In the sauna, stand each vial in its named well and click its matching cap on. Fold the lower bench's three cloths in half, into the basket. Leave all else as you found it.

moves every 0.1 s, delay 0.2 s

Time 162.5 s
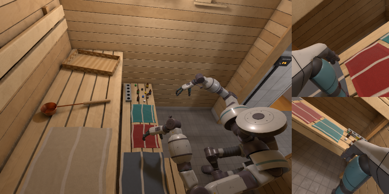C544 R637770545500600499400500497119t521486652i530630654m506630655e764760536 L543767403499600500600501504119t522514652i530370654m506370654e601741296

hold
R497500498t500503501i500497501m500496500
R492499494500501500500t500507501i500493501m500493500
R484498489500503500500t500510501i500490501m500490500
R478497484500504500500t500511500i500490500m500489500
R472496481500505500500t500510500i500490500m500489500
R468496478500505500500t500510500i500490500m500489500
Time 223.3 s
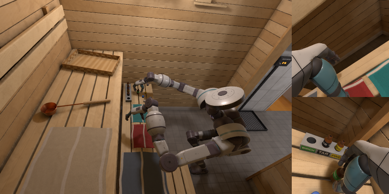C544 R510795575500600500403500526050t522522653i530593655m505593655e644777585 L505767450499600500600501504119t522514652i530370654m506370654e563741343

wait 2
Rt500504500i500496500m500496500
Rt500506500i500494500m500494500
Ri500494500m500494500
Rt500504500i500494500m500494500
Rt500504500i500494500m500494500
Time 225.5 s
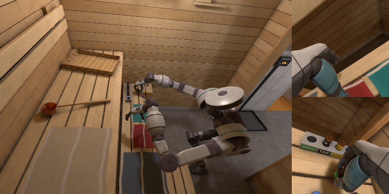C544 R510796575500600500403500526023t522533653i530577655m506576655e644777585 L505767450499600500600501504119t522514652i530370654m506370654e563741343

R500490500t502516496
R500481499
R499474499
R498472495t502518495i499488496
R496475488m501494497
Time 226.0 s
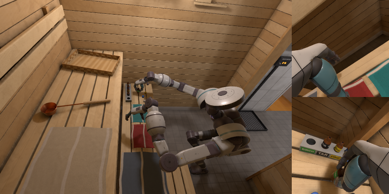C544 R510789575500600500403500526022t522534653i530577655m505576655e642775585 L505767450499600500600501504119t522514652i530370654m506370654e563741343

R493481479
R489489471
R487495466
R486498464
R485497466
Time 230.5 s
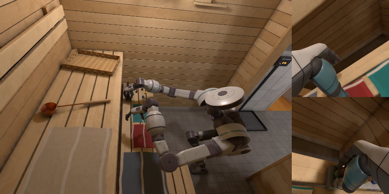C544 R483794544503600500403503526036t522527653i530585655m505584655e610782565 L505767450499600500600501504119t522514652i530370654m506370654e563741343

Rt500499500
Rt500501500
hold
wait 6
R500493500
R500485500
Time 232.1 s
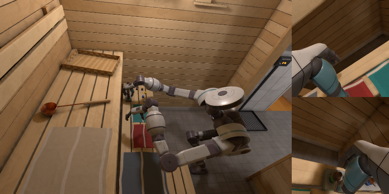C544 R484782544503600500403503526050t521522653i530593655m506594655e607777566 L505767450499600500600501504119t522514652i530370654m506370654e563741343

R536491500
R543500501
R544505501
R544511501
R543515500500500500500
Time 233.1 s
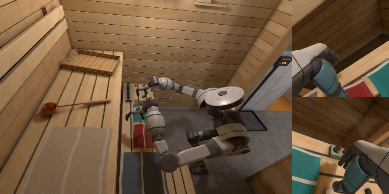C544 R523787544500600500403500526050t521522653i530593655m506594655e644780583 L505767450499600500600501504119t522514652i530370654m506370654e563741343

R513533500
R505531500
R501525500
R500516500
R500509500
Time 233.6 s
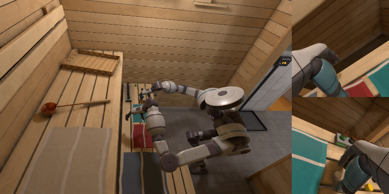C544 R530801544500600500403500525050t521522653i530593655m506594655e655785583 L505767450499600500600501504119t522514652i530370654m506370654e563741343

hold
R500501500
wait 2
R500501500t500502500i500497500m500498500
R499502500t500505500i500493500m500494500
Rt500505500
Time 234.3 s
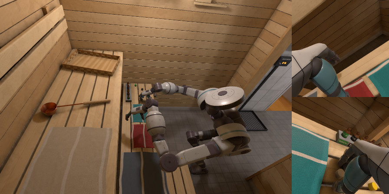C544 R530804544500600500403500525050t521522653i530593655m506594655e656786582 L505767450499600500600501504119t522514652i530370654m506370654e563741343

R500502500t500505500i500493500m500494500
Rt500504500i500493500m500494500
Rt500505500i500493500m500494500
Rt500505500i500493500m500494500
Rt500506500i500493500m500494500
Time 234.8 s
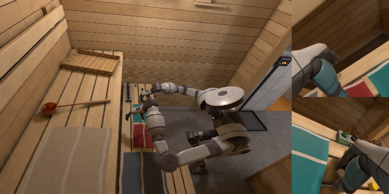C544 R530804544500600500403500525036t521527654i530583655m506584655e656786582 L505767450499600500600501504119t522514652i530370654m506370654e563741343

Rt500506500i500493500m500494500
Rt500507499i500493499m500494499
Rt500507499i500492499m500494499
Rt500507500i500493500m500495500
Rt500501500i500499500m500496500
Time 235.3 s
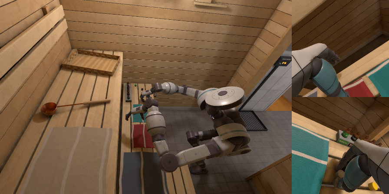C544 R530804544500600500403500525021t521532654i530572655m506575654e656786582 L505767450499600500600501504119t522514652i530370654m506370654e563741343

Rm500495500
Rt501515496i499490496m500497498
Rt502527492i499481493m500494496
Rt504537487i499476490m500491495
hold
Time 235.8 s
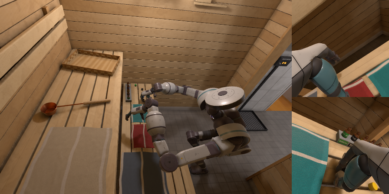C544 R530804544500600500403500525016t521533653i530569655m506571654e656786582 L505767450499600500600501504119t522514652i530370654m506370654e563741343

hold
Rt504531489i496481491m501488494
R500500500m502487494
R500495501
R500487501t508531489m502485493
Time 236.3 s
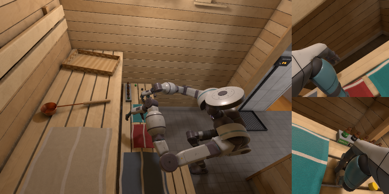C544 R530804544500600500403500525011t519538652i531566654m504573655e656786582 L505767450499600500600501504119t522514652i530370654m506370654e563741343

R499477501t502523492i500490496m501481492
R497471502t501521493i501492497m501482492
R492471507t501515496i501496499m501484494
R486474514t501517495m501486494
R479481522t499510497i500501500m501488494
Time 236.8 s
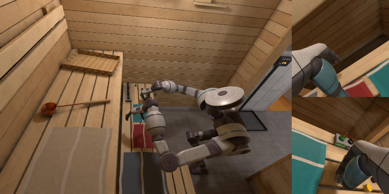C544 R529794545500600500403500525001t523542652i529554650m506574655e652781584 L505767450499600500600501504119t522514652i530370654m506370654e563741343

R473486529t498509498i500501501m501489495
R470489531500501500500
R470489531t498513496i500499499m501488494
R470489531t498517494i500495497m501487494
R470489531t499521493i500494497m501486494
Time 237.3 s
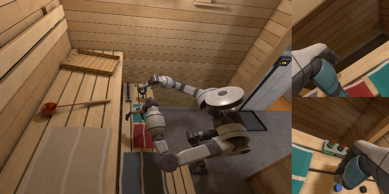C544 R519786556500600500403500526004t524540653i529556652m506573655e644777585 L505767450499600500600501504119t522514652i530370654m506370654e563741343

R470490531t499523492i499492496m501485493
R470490531t499526490i499490495m501484492
R470489531t499527489i499489494m501483491
R471489531t499527490i500490495m501481491
R471490531
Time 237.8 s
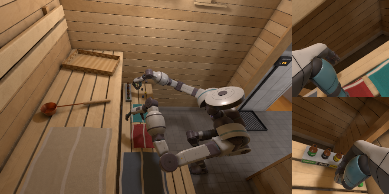C544 R502780574501600499403501526001t524542653i529554650m506573655e630771583 L505767450499600500600501504119t522514652i530370654m506370654e563741343

R470492531
R469494531t499528490i501489495m501480491
R470497532
R471500530
R473502528t500530489i501489495m501480490
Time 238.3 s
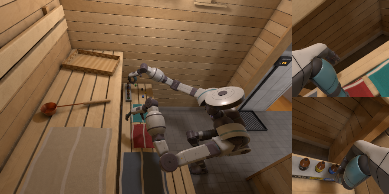C544 R487776589501600499403501525001t522541653i527553650m506573656e615766578 L505767450499600500600501504119t522514652i530370654m506370654e563741343

R480507520502501501500t503532487i501490495m501481490
R488510512
R495511505t503534487i499489495m502481492
R499508502t502528490i499492497m502484493
R500505500t501521493i500496498m502486494
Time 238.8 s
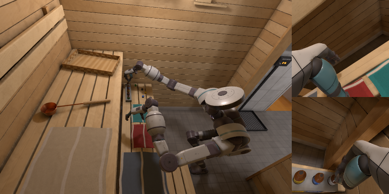C544 R477778600500600500403501526001t522541653i529553651m505572656e607763574 L505767450499600500600501504119t522514652i530370654m506370654e563741343

Rt501517495i499500499m502488494
hold
Rm501488495
R501500500
R506497499
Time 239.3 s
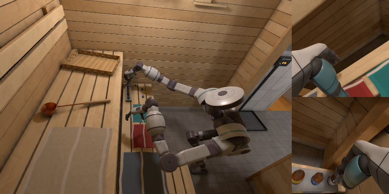C544 R476780600500600500403500526002t522538654i529551651m506572656e607764574 L505767450499600500600501504119t522514652i530370654m506370654e563741343

R512493497
R519493494
R524495492
R526499490t502521494i500500499m501488494
R526501489t502524492i500498498m501486493
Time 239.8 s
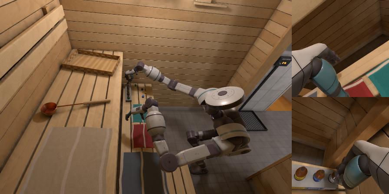C544 R482778599500600501404499526002t522538654i529551650m505572656e614765578 L505767450499600500600501504119t522514652i530370654m506370654e563741343

R527503488499499499500t502527491i500496498
R526503488t503530489i500494496m501485492
R524504486t503533488i499492496m501484492
R520505484t504536486i500490495m502483492
R516506481499498500500
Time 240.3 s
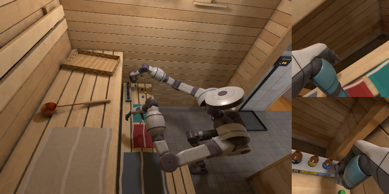C544 R495779593500600500403499526002t521538654i528550650m505571656e628768584 L505767450499600500600501504119t522514652i530370654m506370654e563741343

R513507478499496500500t504534487i499490495m502482492e514502505
R510508475500495499500t503528491i500494497m500484493
R507508474500494499500t502526492i500495498
R505508472499494499500t502525492i500496498m501485493
R505508472499495500500t502520494i500499500m501487494
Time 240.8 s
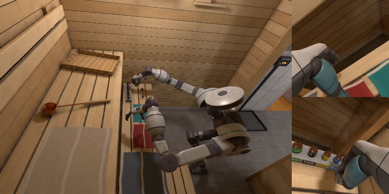C544 R503782582500600501402499521002t521539654i529551651m505571657e635770585 L505767450499600500600501504119t522514652i530370654m506370654e563741343

R506508472499495500500
R506508473500495500500t500519495
R506508473500495499500t501519494m502487494
R505508473499495499500
R505509472499495500500
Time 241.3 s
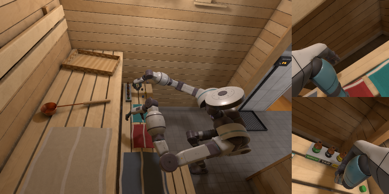C544 R505786568500600501401499511002t522539654i529552651m504571657e637774584 L505767450499600500600501504119t522514652i530370654m506370654e563741343

R506509472500495500500
R506508473500495500500t500519494
R506507473499495500500
R505508473499495500500
R505508475500495500500
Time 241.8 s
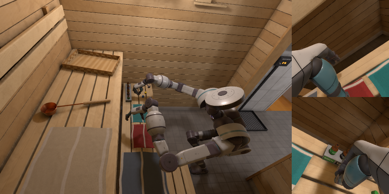C544 R508790553500600500400500503002t521539654i529552651m506571657e637777582 L505767450499600500600501504119t522514652i530370654m506370654e563741343

R504506481500496499500
R503503488
R501501495
hold
R500500500m501486493
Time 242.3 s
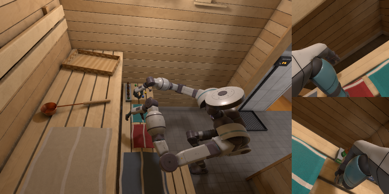C544 R510793544500600500400500497002t521539654i529552651m506571657e637780581 L505767450499600500600501504119t522514652i530370654m506370654e563741343

hold
R501501500
R506502499500501500500
R512504498500503500500
R517505497500504501500
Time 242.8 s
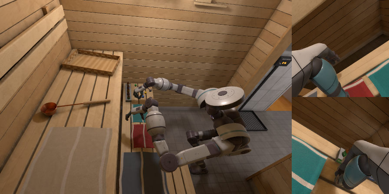C544 R511793543500600500400500497002t521538654i529552651m506571656e638780581 L505767450499600500600501504119t522514652i530370654m506370654e563741343

R519506497500505500500
R520506497500506500500
R520507496500506500500
R519507496500505500500
R517509497500505499500
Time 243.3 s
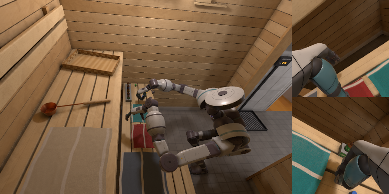C544 R520796542499600500400499507002t521538654i529552651m506571656e647781583 L505767450499600500600501504119t522514652i530370654m506370654e563741343

R511512498
R506516499
R502513500
R501508500
hold
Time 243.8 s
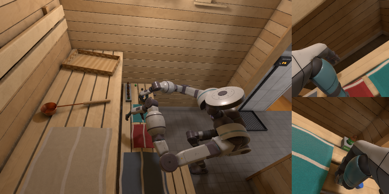C544 R526803541500600500401500511002t521538654i529552651m506571656e652783583 L505767450499600500600501504119t522514652i530370654m506370654e563741343

R500501500
Rt501519495
hold
Rt501514497i500499500m500489495
Rt500505499m500496499
Rt500500499i500501500m500501500
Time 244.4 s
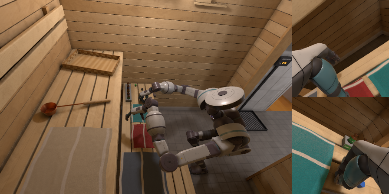C544 R526803541500600500401500511003t521538654i529552651m506571656e652783583 L505767450499600500600501504119t522514652i530370654m506370654e563741343

Rt500499500
Rm501501499
Rt500499500i500501501
Rt500498500i500503501m500503500
Rt500496499i500512503m500506499
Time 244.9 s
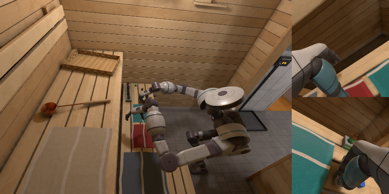C544 R526803541500600500401500511007t521536654i529554651m506574656e652783583 L505767450499600500600501504119t522514652i530370654m506370654e563741343

Rt500495499i500513501m500508499
Rt500493499i500523502m500508498
Rt500492500i501524502m500508499
Rt500491500i501521502m500509500
Ri501513500m500507500
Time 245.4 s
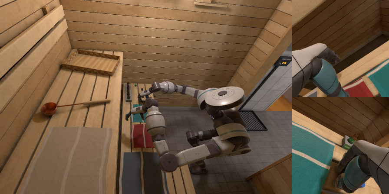C544 R526803541500600500401500511032t521528653i529578654m506584654e652783583 L505767450499600500600501504119t522514652i530370654m506370654e563741343

Rt501497500
Rt501500500
Rt500502500
Rt500503500
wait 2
R501500501500502500500
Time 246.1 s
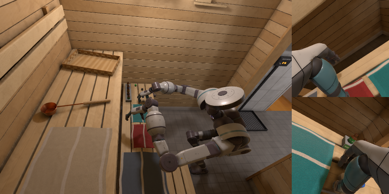C544 R526803541500600500401500511045t521525653i530590654m506591654e652783583 L505767450499600500600501504119t522514652i530370654m506370654e563741343

R501500502500504500500
R502500503500505500500
R502500504500505500500
R502500504500505500500
R502500503500505500500
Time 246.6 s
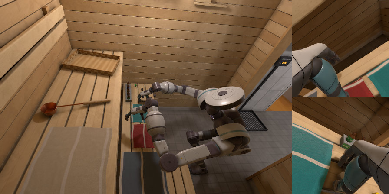C544 R526803542500600500401500517045t522525653i530590654m506591654e653784583 L505767450499600500600501504119t522514652i530370654m506370654e563741343

R502500503500505500500
R501500503500504500500
R501501503500503500500
R501503502500502500500
hold
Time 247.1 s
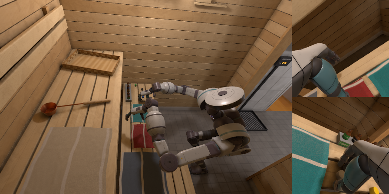C544 R527803544500600499403500525045t522525653i530590654m506591654e653785582 L505767450499600500600501504119t522514652i530370654m506370654e563741343

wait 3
Rt500502500i500499500m500498500
Rt500505500i500496500m500495500
Rt500509500i500492500m500492500
Rt500511500i500490500m500490500
Rt500512500i500489500m500490500
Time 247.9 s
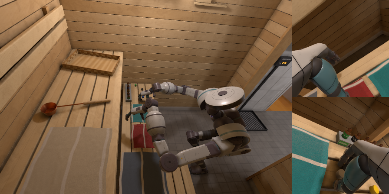C544 R527804544500600499403500526040t522527653i530588654m506587655e654785582 L505767450499600500600501504119t522514652i530370654m506370654e563741343

Rt500505500i500496500m500495500
Rt500505500i500496500m500496500
Rt500503499i500499500m500499500
Rt501509498i499495499m500497499
Rt501514496i499493498m500496498
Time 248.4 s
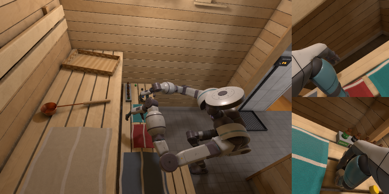C544 R527804544500600499403500525019t522537654i530577655m506577655e653785582 L505767450499600500600501504119t522514652i530370654m506370654e563741343

Rt501512496
Rt500512497i500492498m500494498
Rt500511497
Rt500512496i500491497
Rt500512497i500492498
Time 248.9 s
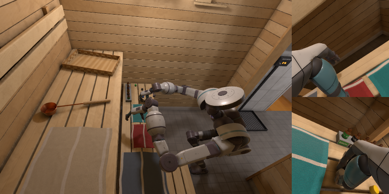C544 R527804544500600500403500525016t522540653i530576654m506576654e654785582 L505767450499600500600501504119t522514652i530370654m506370654e563741343

R500499500t500510497i500494498m501496498
R500493500
R500486500
R499476501
R497471503t500512497i499493498m500495499
